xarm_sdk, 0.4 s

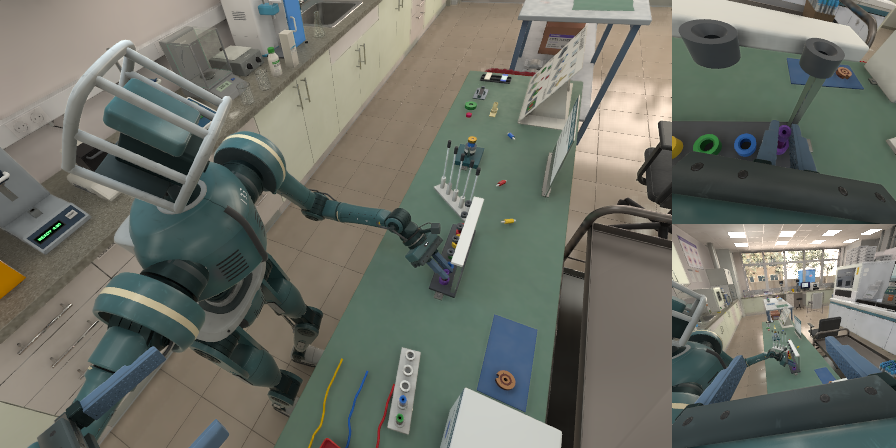R 308 -331 603, 38 92 -10, 92 -36 15, 110. L 581 211 62, 75 -34 -58, -41 -91 0, 16. Base. Camera 512 -354 924, -27 60 -75, 95 28 -12
right.set_servo_cartesian([308.1, -331.4, 603.2, 124.6, -79.4, 123.5])
right.set_gripper_position(850)
left.set_servo_cartesian([581.1, 211.0, 62.3, -179.9, -54.9, -24.3])
left.set_gripper_position(120)
base.move(0.0, 0.0, 0.0)

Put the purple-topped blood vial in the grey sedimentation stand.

right.set_servo_cartesian([308.2, -331.5, 603.2, 124.6, -79.4, 123.5])
left.set_servo_cartesian([581.2, 211.0, 56.3, -180.0, -54.8, -24.3])
left.set_gripper_position(75)
base.move(-0.2, 0.3, 0.0)
